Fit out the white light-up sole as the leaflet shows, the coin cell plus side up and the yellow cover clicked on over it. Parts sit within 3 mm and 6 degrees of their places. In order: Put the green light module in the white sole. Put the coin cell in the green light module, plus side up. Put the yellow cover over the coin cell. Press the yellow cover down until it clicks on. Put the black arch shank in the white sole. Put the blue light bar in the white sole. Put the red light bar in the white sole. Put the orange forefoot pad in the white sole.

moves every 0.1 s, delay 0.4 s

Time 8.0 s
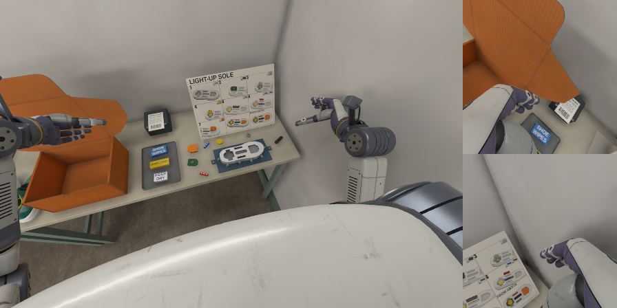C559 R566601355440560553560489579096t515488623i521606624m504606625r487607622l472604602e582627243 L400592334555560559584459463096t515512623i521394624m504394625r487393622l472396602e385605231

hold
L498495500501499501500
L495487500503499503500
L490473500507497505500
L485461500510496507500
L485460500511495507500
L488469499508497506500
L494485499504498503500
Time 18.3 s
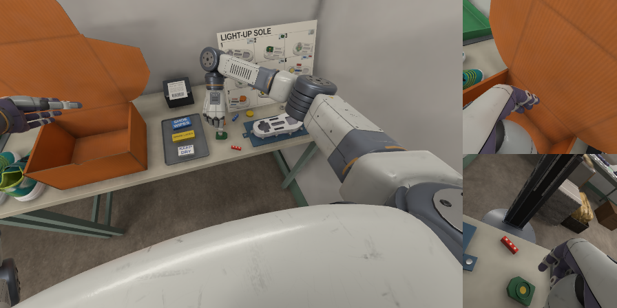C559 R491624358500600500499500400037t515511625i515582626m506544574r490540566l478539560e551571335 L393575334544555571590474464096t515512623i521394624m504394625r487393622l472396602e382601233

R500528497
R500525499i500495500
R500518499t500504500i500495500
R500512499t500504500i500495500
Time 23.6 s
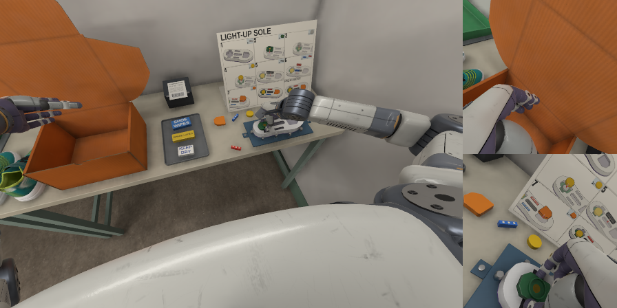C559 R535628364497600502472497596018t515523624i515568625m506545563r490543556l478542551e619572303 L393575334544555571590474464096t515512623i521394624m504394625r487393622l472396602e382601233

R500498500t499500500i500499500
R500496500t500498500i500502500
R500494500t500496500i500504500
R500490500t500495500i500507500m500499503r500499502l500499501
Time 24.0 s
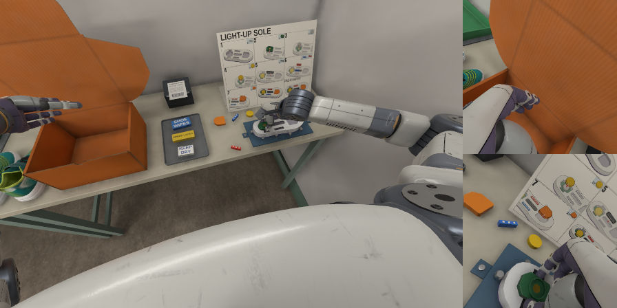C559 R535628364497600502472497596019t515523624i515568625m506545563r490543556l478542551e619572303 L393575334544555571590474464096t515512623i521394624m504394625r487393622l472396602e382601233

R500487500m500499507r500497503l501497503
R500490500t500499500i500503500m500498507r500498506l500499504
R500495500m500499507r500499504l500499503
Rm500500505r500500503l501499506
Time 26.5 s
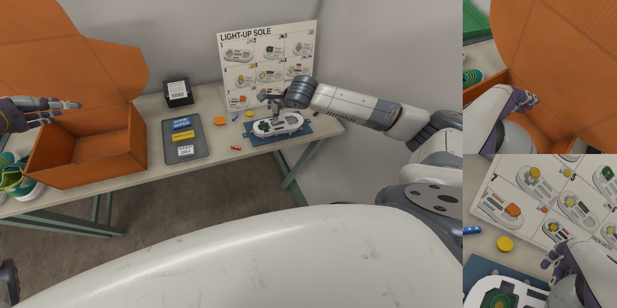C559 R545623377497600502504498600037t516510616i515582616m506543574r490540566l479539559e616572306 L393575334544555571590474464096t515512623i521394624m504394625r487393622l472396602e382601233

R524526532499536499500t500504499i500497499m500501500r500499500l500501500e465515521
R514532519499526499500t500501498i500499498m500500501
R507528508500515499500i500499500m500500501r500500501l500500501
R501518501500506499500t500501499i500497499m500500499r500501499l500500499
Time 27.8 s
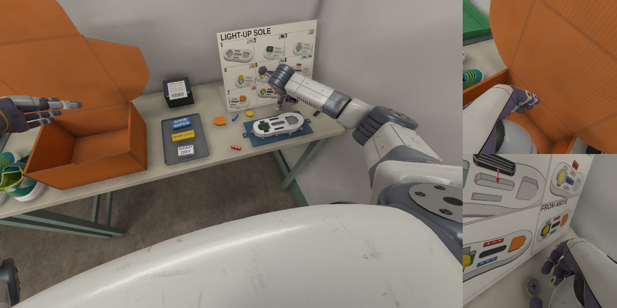C559 R561636398500600500575500566019t517522606i517570607m506543574r490540565l478539559e597581319 L393575334544555571590474464096t515512623i521394624m504394625r487393622l472396602e382601233

R500507500
R500504500
hold
hold
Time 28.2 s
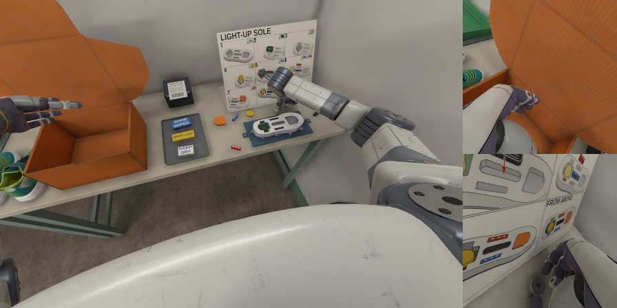C559 R561639399500600500575500566019t517523607i517570607m506543574r490540566l478539559e596583318 L393575334544555571590474464096t515512623i521394624m504394625r487393622l472396602e382601233

Rt501505500i501496501
hold
Ri501495500
Rt500503500i500495500
Ri500495500
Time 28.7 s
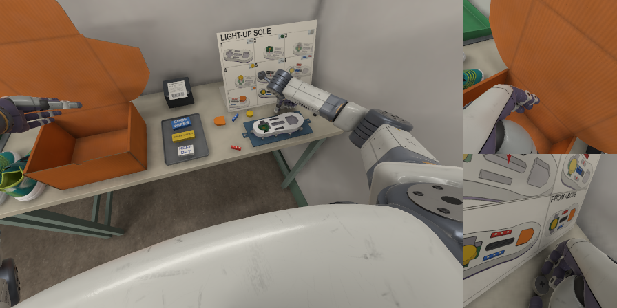C559 R561641399500600500575500566019t517523607i517570607m506543574r490540566l478539559e596583318 L393575334544555571590474464096t515512623i521394624m504394625r487393622l472396602e382601233

Ri500498500
Rt500499499i500499499m500500499
Rt500502498i501497498m500500497r500500498l501501498
Rt500503498i501496498r500500497l501501497
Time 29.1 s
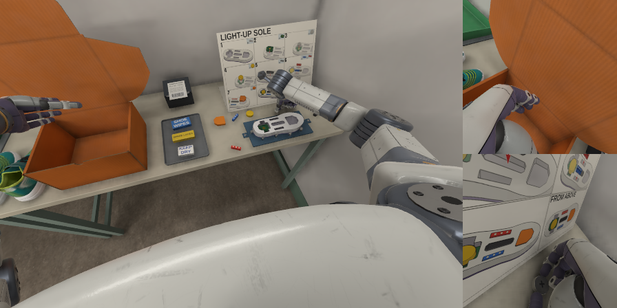C559 R561641399500600500575500566011t517528607i518565608m506543574r490540566l478539559e596583318 L393575334544555571590474464096t515512623i521394624m504394625r487393622l472396602e382601233

Rt500501499i500498499m500500497
Rt500501500i500497500m500500497r500500497l500500498
Rm500500497r500500497l500500498
Rm500500497
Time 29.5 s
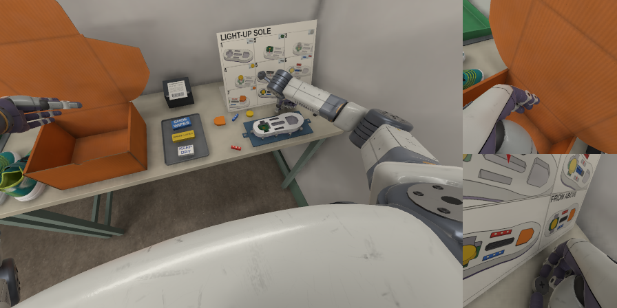C559 R561641399500600500575500566011t517528606i518564607m506543573r490540565l479539558e596583318 L393575334544555571590474464096t515512623i521394624m504394625r487393622l472396602e382601233

Rr500501498l500501498
R500496500
R500486500500499500500
R496475494500492500500
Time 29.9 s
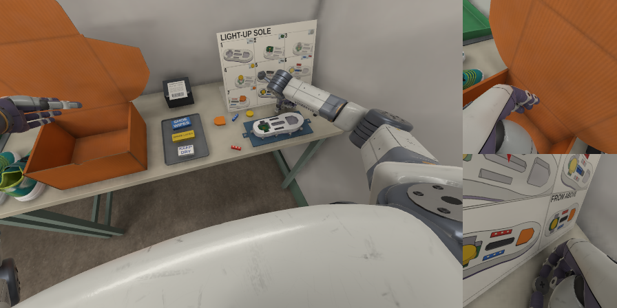C559 R561641399500600500575500566010t517528606i518563608m506543569r490540561l479540555e596583318 L393575334544555571590474464096t515512623i521394624m504394625r487393622l472396602e382601233

R488467483500480500500
R479470471500468500500
R473481463500461500500t500502499i501497498m500501499e535483480
R469493459500458500500i501496498r499501499
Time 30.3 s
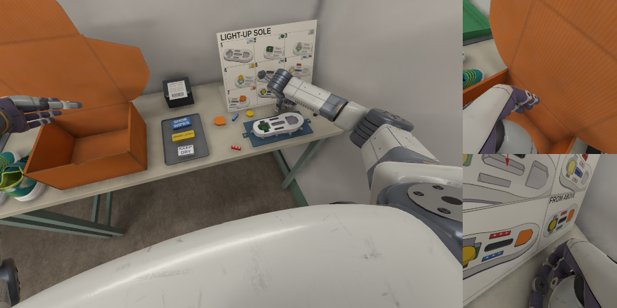C559 R561638398500600500574500567010t517528607i518564608m506543568r490541560l479541554e598582318 L393575334544555571590474464096t515512623i521394624m504394625r487393622l472396602e382601233

R469499458499457500500t500503499i501495498m500501498r499501498l500500499
R468501457499458501500m500500497l500501498
R467501456499459501500t500504498i501494497m500500497r500501497
R469504458500466501500t500505498i501493497
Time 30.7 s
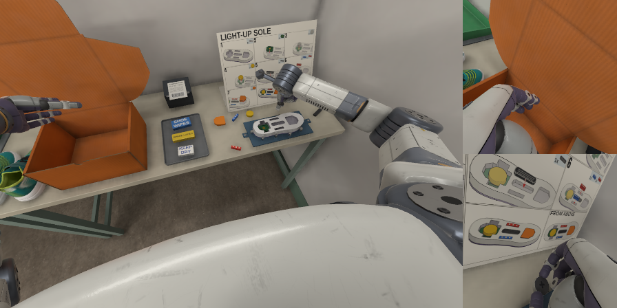C559 R553628388501600501541499591010t518529607i518564608m506544567r490541560l479541554e610576312 L393575334544555571590474464096t515512623i521394624m504394625r487393622l472396602e382601233

R476507468500477500500m500501499l500500499
R485509480500488500500m500501499
R493507492499495501500
R498505497
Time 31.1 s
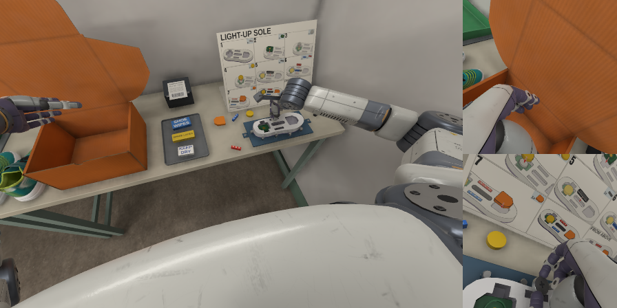C559 R541628371500600500488500599010t518529606i518563608m506544564r490543557l478541552e617573305 L393575334544555571590474464096t515512623i521394624m504394625r487393622l472396602e382601233

hold
hold
hold
R500502501
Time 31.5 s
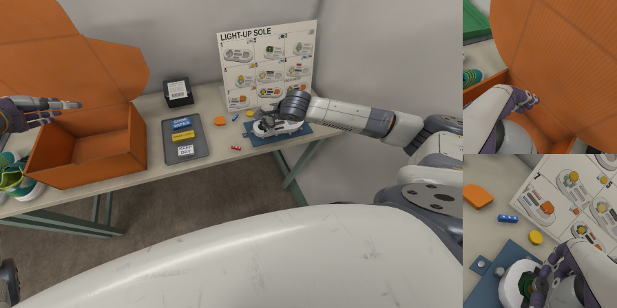C559 R536631364500600500472500596010t518529607i518563608m506545563r490543556l478541551e618574304 L393575334544555571590474464096t515512623i521394624m504394625r487393622l472396602e382601233

R500503500
R500504500
R500504500
hold
hold
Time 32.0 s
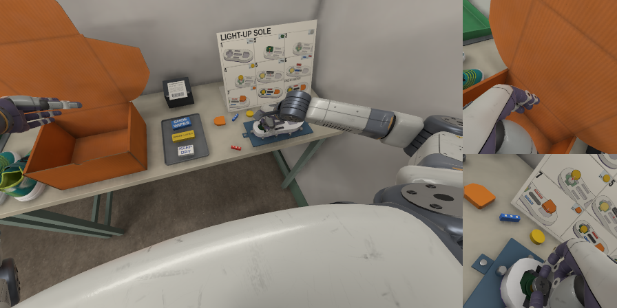C559 R536631364500600500472500596010t518529607i518563608m506545563r490543556l478541551e618574304 L393575334544555571590474464096t515512623i521394624m504394625r487393622l472396602e382601233

hold
R500499500t500503499i501495498
R500498500t500501499i500498499
R500494500t500499500i500501500
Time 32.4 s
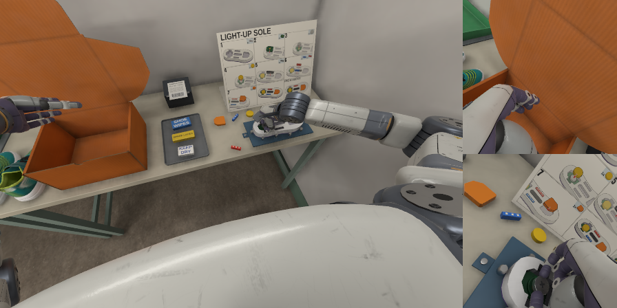C559 R536633364500600500472500596010t518529607i518563608m506545563r490543556l478541551e618574304 L393575334544555571590474464096t515512623i521394624m504394625r487393622l472396602e382601233

R500489500t500496500i500503500
R500479500t499494501i499505500
R500473500t499493501i499506499m500499505r500499502l500499501e503488502
R500479500t499497500m500498507r500498506l501498505e503489502
Rt500500499i500502500m500498507r500499505l501499504
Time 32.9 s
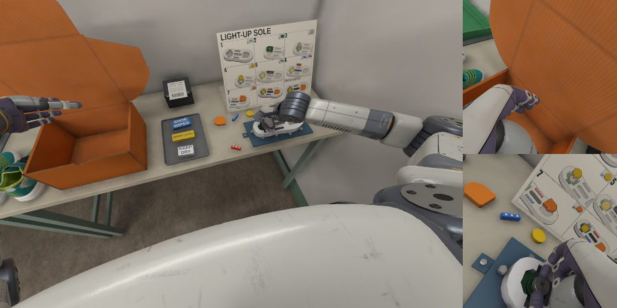C559 R536631364500600500472500596013t518528607i518565608m506545563r490543556l478541551e618574304 L393575334544555571590474464096t515512623i521394624m504394625r487393622l472396602e382601233

Rm500500506r500499503
Rm500500505r500500502l500500502
Rr500500502
Rt500500501i499501502
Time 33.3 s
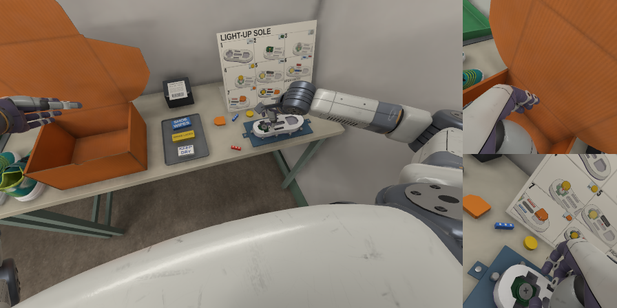C559 R536623364500600500472500596020t517522607i517571607m506543569r490541561l478540555e619570305 L393575334544555571590474464096t515512623i521394624m504394625r487393622l472396602e382601233

Rt501495509i498508510
R500500500t501483516i498521516r500500501
Rt501471516i499528514r500500502l501500501
Rt499471508i501522506l500500502
Ri501514499
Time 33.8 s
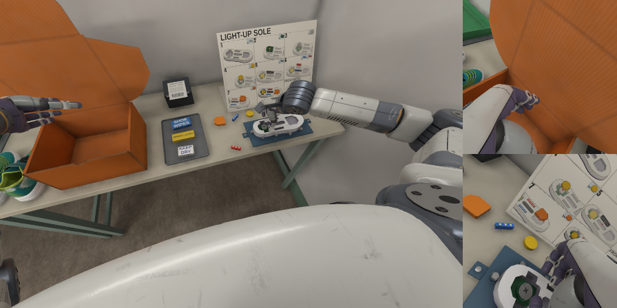C559 R536624364500600500472500596019t517523607i516572609m506543574r490541563l478540557e619570305 L393575334544555571590474464096t515512623i521394624m504394625r487393622l472396602e382601233

Rt497491498r500499501l500500502
hold
Ri500502499
Rt500506501i500496501
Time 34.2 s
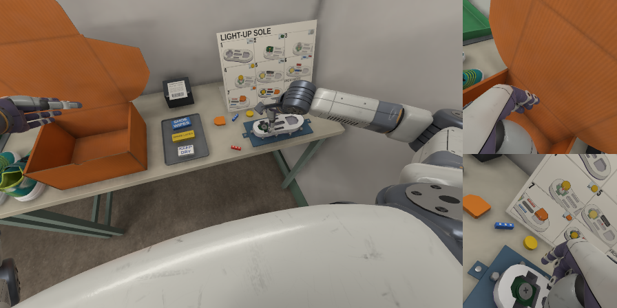C559 R536624364500600500472500596064t517493624i515601625m506543574r490541565l478539558e619570305 L393575334544555571590474464096t515512623i521394624m504394625r487393622l472396602e382601233

R497500506500505501500t500518502i500488502
R493499514500512503500i500488500
R488499524500523506500t500514500
R485499529499533508500t500510500i500498498
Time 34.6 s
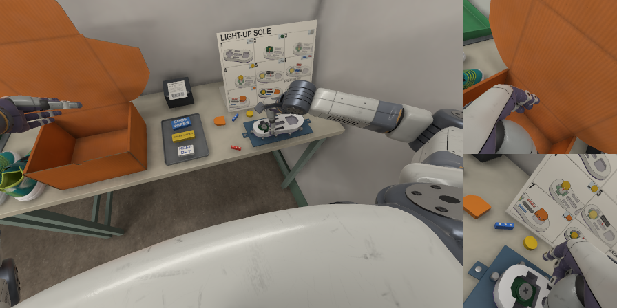C559 R536624364500600500472500596070t515488623i515604624m506543574r490540566l478539560e619570305 L393575334544555571590474464096t515512623i521394624m504394625r487393622l472396602e382601233

R484500531500540510500i500493499
R484500530502544511500t500506500i500496500
R484503530504544510500t500501500i500498500e455523522
R483505530505543509500t500501500i500498500e451521521
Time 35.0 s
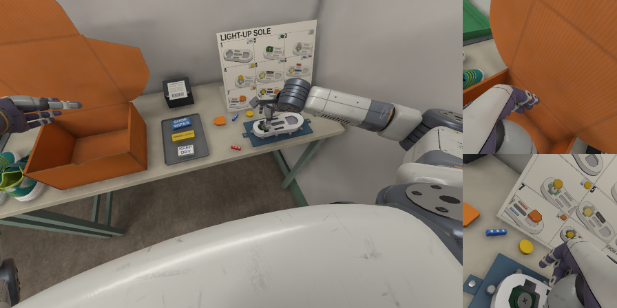C559 R533623370494600500492499600045t515507624i515589626m506543574r490540566l478539560e611576310 L393575334544555571590474464096t515512623i521394624m504394625r487393622l472396602e382601233

R486511524505533506500t500505500i500493500m500500499r500500499l501500499e459517515
R490516516504523504500t500499500i500499500m500500501r500500501l501500500
R496515507502511502500t500504500i500495500m500500499r500500499l500500499
Rt500497500i500501500m500500501r500500501l500499500
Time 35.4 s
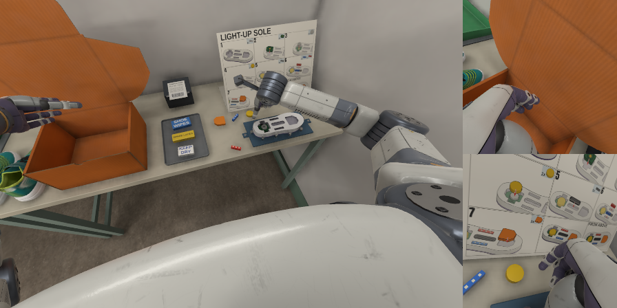C559 R526624382483598509547500589037t515512624i515586625m506543574r490540566l478539560e595584318 L393575334544555571590474464096t515512623i521394624m504394625r487393622l472396602e382601233

hold
R500500500500500500500
R500500500
R500503500t500505500i500495500
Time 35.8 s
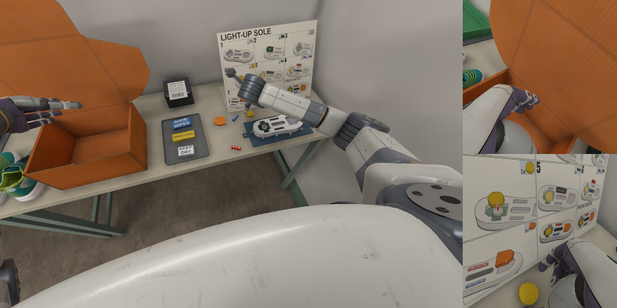C559 R523629388481597518569500572033t515515625i515581625m506543574r490540566l479539559e587589320 L393575334544555571590474464096t515512623i521394624m504394625r487393622l472396602e382601233

R500509500
R500514501
R500516501t500504500i500495500
R500514500t500504500i500495500
R500511500t500504500i500495500
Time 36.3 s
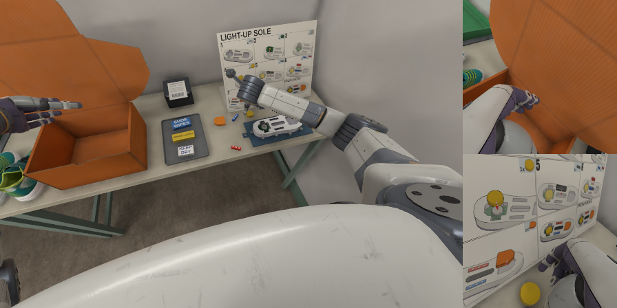C559 R523629388481597518569500572032t515514625i515579625m506543575r490540566l479539559e587589320 L393575334544555571590474464096t515512623i521394624m504394625r487393622l472396602e382601233

R500506500t500504500i500495500
Rt500505500i500495500
Ri500495500
Rt500505500i500495500
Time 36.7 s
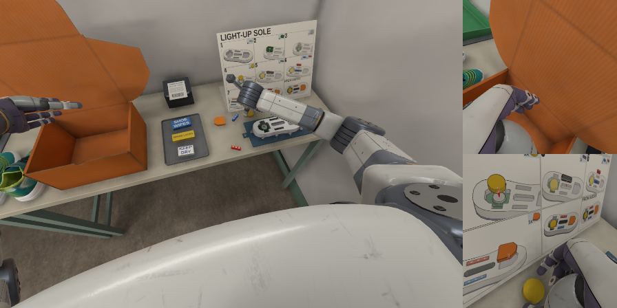C559 R523635388481597518569500572024t515519625i515573625m506543575r490540566l479539559e586591319 L393575334544555571590474464096t515512623i521394624m504394625r487393622l472396602e382601233

Rt500503499i500497499m500500499r500500499
Rt500507498i500493498m500500498r500500498l500501499
Rt500511497i501489497m500500497r500500497l501500497
Rm500500497r500500497l501501497
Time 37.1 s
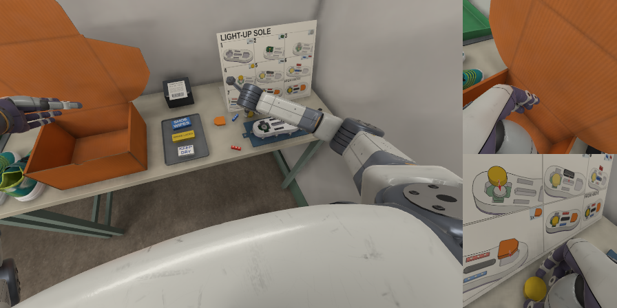C559 R523636388481597518569500572018t515523625i515569626m506543575r490540566l479539559e586591319 L393575334544555571590474464096t515512623i521394624m504394625r487393622l472396602e382601233

R500493500t501512497i502489497m500500497r500500497
R500484499500498500500t501511498m500500497r500500497l501500497
R503474495500488500500i501488497m500500497r500500497l500500498e519485500
R507469489500476500500m500500497r500500497l500500498e535478494
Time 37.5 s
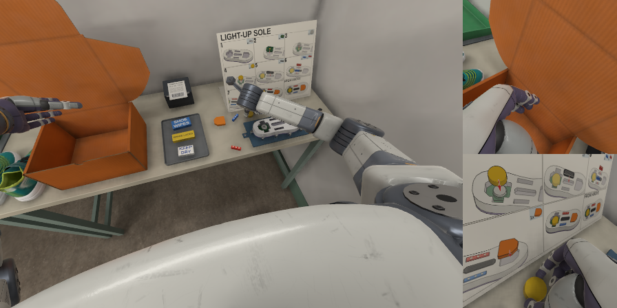C559 R523636388481597518569500572017t515524624i515568625m506543572r490540564l479539558e586591319 L393575334544555571590474464096t515512623i521394624m504394625r487393622l472396602e382601233

R513473482500467500500i501489498m500500497r500500497l500500498e549475485
R515483475500463500500e553475477
R516493471500461500500m500500497r500501498l500501498
R516497471500460500500
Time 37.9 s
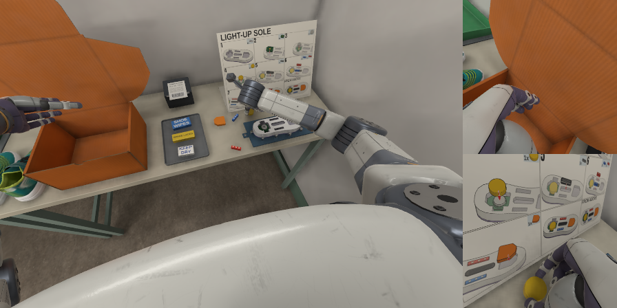C559 R523630387480597516562500578017t515524624i515568625m506543569r490540561l479539554e593587318 L393575334544555571590474464096t515512623i521394624m504394625r487393622l472396602e382601233

R517500470500462501500
R518501469500464501500m500501498r500501499l500501499
R515504472500472501500
R512507479500482500500
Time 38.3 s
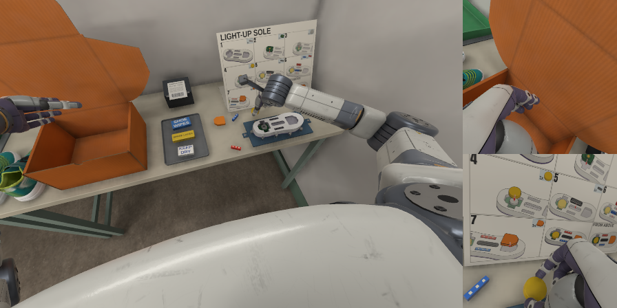C559 R528623377475597505519500598017t515524624i515568626m506544565r490540558l479540552e612577309 L393575334544555571590474464096t515512623i521394624m504394625r487393622l472396602e382601233

R506509488499491500500r499501499
R503507496
hold
R500502500
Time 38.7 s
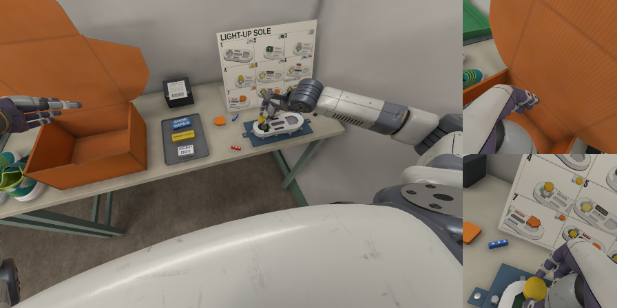C559 R534624366475597495477499597017t515524624i515568626m506544563r490541557l478541551e623569299 L393574334544555571590474464096t515512623i521394624m504394625r487393622l472396602e382601233

hold
hold
hold
R500501500
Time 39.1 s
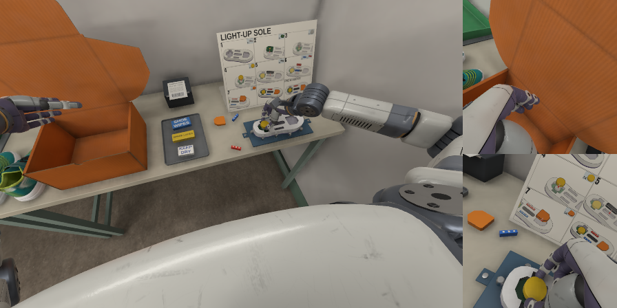C559 R536626364475597493472500596017t515524624i515568626m506545563r490542556l478541551e624568298 L393575334544555571590474464096t515512623i521394624m504394625r487393622l472396602e382601233

R500502500
R500503500
R500503500
R500504500
R500504500
hold
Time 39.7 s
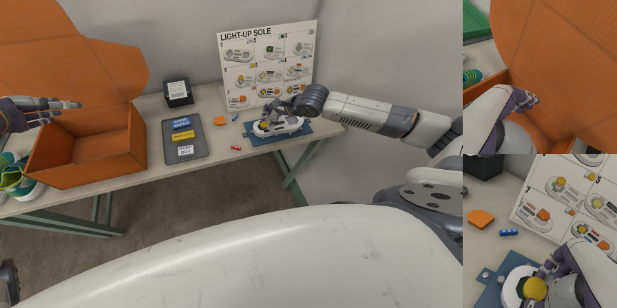C559 R536627364475597493472500596017t515524624i515568626m506545563r490542556l478541551e624569298 L393575334544555571590474464096t515512623i521394624m504394625r487393622l472396602e382601233

hold
hold
R500499500t500508499i501491498r500501499
Rt500503499i500497499r500501500
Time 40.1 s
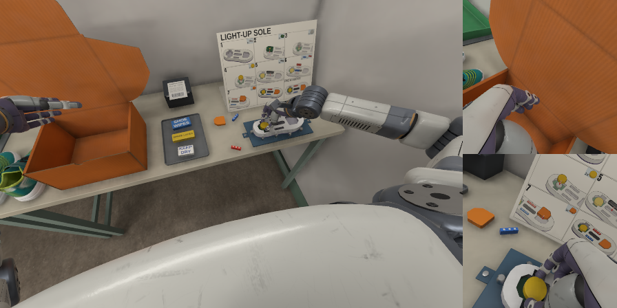C559 R536628364475597493472500596017t515524624i515568626m506545563r490542556l478541551e624569298 L393575334544555571590474464096t515512623i521394624m504394625r487393622l472396602e382601233

Rt500499500i500501500r500499500
Rt500497500i500503500r500499500
Rt500495500i500505500
Rt500494500i500507500m500499505r500500503l500500503
Rt500497500i500505500m500500506r500499504l500499503
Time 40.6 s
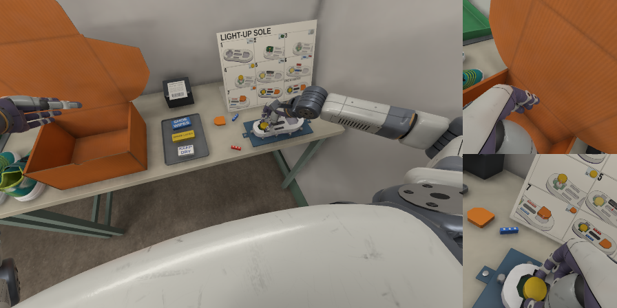C559 R536628364475597493472500596018t515523624i515568625m506545563r490543556l478541551e624569298 L393575334544555571590474464096t515512623i521394624m504394625r487393622l472396602e382601233

Ri500502500m500500506r500499508l501498506
R500499500m500500506
R500495499m500500505l500500503
R501490497500500499500i500502500m500500504r500500502l500500502
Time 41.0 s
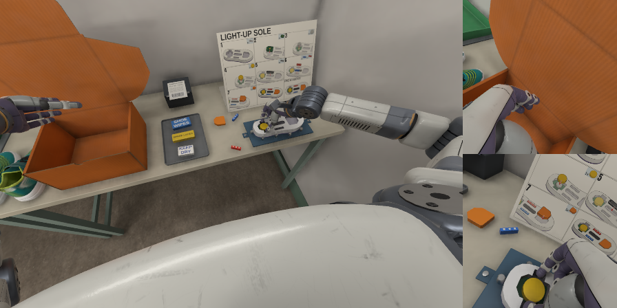C559 R536628364475597493472500596025t515519624i515574625m506544565r490541558l478541552e624569298 L393575334544555571590474464096t515512623i521394624m504394625r487393622l472396602e382601233

R503490489i500501500m500500502r500500502l500500502
R506493481
R507501480i500499500
R505506486
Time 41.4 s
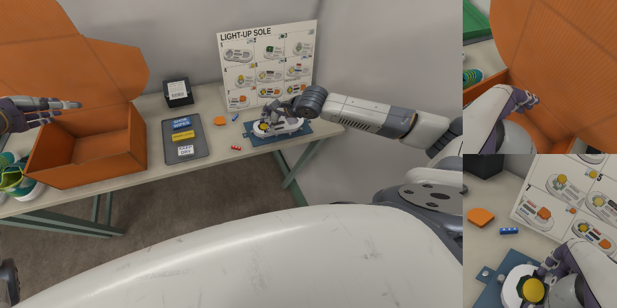C559 R536627364475597493472500596026t515518624i515575625m506544573r490540564l478540557e624568298 L393575334544555571590474464096t515512623i521394624m504394625r487393622l472396602e382601233

R502510493
R501509498
R500509500
R500509500
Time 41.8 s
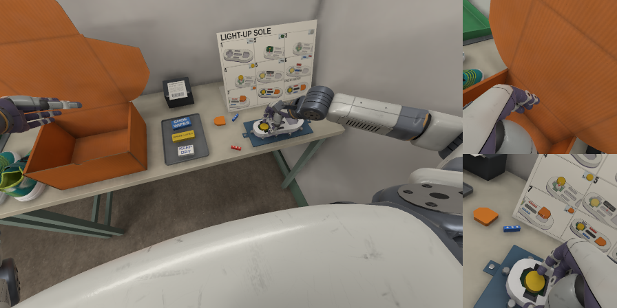C559 R538625358476597493472500596026t515518624i515576625m506544574r490540566l478539559e627565295 L393575334544555571590474464096t515512623i521394624m504394625r487393622l472396602e382601234

R500511499i500501500
R501514499
R501517499
R500518499
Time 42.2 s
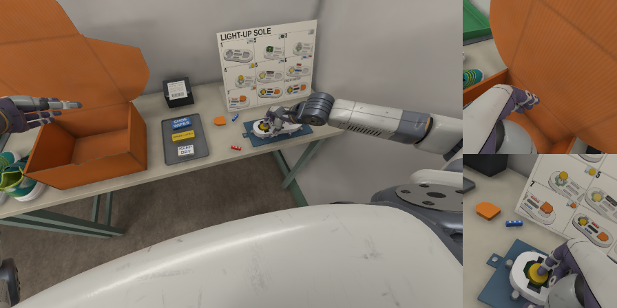C559 R538628357476597494472499596026t515518624i515574625m506544574r490540566l478539559e627566294 L393575334544555571590474464096t515512623i521394624m504394625r487393622l472396602e382601234

R501518498i499504502
R501518497
R501518497i499506502
Ri499507502
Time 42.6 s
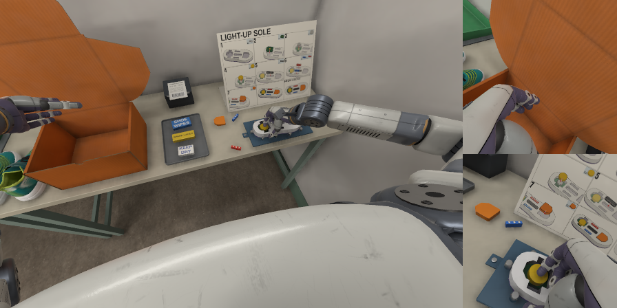C559 R538628358475597496472497596025t515518624i515572624m506544574r490540566l478539559e627566295 L393575334544555571590474464096t515512623i521394624m504394625r487393622l472396602e382602234

hold
R501514498t500490500i499519501
R502505498495501499500t500481500i500532499
R509495503495504501500i500535498
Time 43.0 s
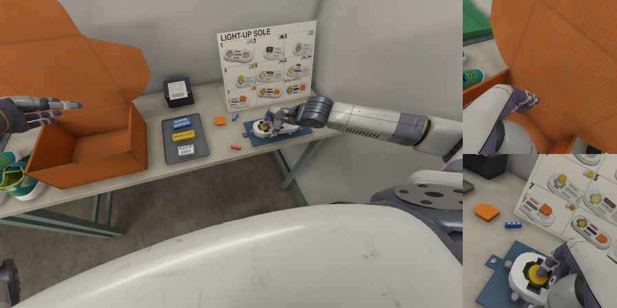C559 R538628358475597497472496596025t515518624i515572624m506544574r490540566l478539559e627566295 L393575334544555571590474464096t515512623i521394624m504394625r487393622l472396602e382602234

R524486513495510504500i501535496
R539481522497516507500i500506498
R552486525498522510500i500490502
R557495527499526512500i499486503
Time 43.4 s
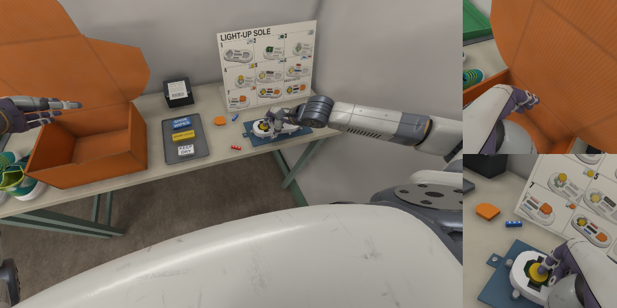C559 R539628357475597495474498597053t515503625i515598625m506544574r490540566l478539559e628565294 L393574334544555571590474464096t515512623i521394624m504394625r487393622l472396602e382601234

R559500529500529513500
R559502530502531513500
R559502529504532513500i500498500
R558501528505531513500
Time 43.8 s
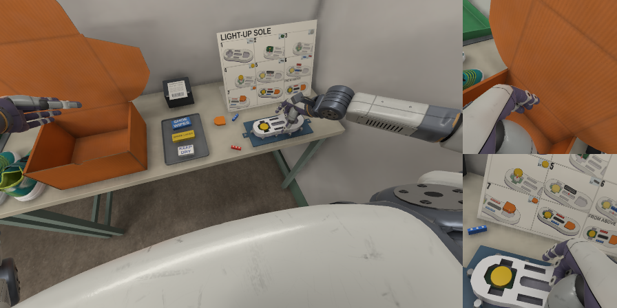C559 R556622366462593500500500600057t515499624i515598625m506544574r490540566l478539559e633556287 L393574334544555571590474464096t515512623i521394624m504394625r487393622l472396602e382601234

R558501527506530513500
R557503528506528511500
R553506527506524509500
R543511522505518506500
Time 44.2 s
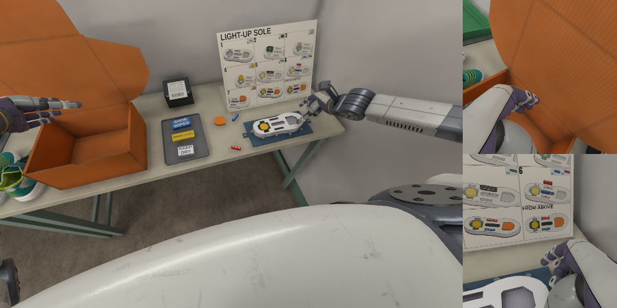C559 R578623378451585521539500592055t515499624i515594625m506544574r490540566l478539559e635551282 L393574334544555571590474464096t515512623i521394624m504394625r487393622l472396602e382601233

R527517514504512504500
R512518506
R503512502
R501504501500501500500
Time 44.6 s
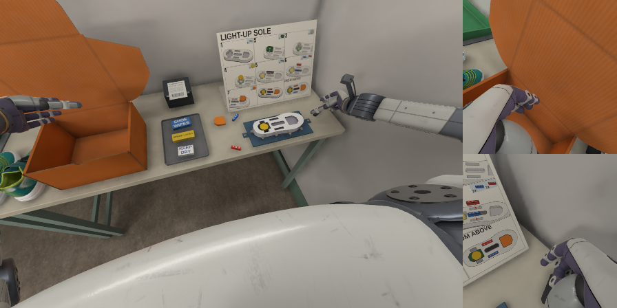C559 R598624389451576543566500575055t515499624i515594625m506544574r490540566l478539559e635551282 L393575334544555571590474464096t515512623i521394624m504394625r487393622l472396602e382601233

hold
hold
R500506499t500505500i500495500
R500513499
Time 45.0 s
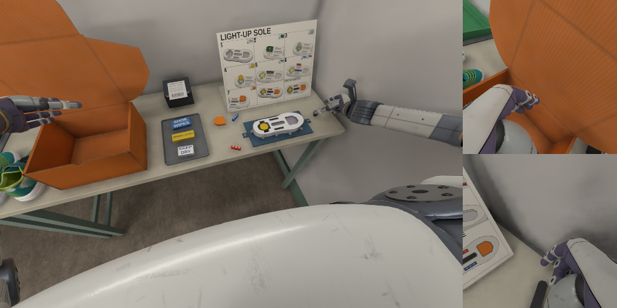C559 R601629391452574547570500571055t515499624i515594625m506544574r490540566l478539559e634555283 L393575334544555571590474464096t515512623i521394624m504394625r487393622l472396602e382601233

R500517499t500505500i500495500
R500515500t500505500i500495500
R500511500t500505500i500495500
R500507500t500505500i500495500
